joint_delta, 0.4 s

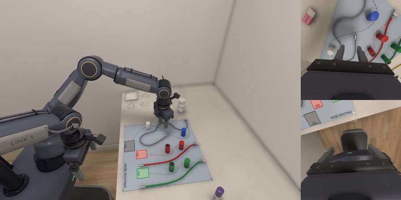R joints -45 26 7 106 -17 66 60, 307 39 182, 0 0 -100, 0 -100 0, 110. L joints 7 44 -2 65 -20 69 33, 590 315 95, 0 0 -100, 55 -83 0, 40. Torso joints 424. Camera 576 -258 713, -7 78 -62, 100 5 -4

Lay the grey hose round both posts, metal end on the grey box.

L497564491439509495537500
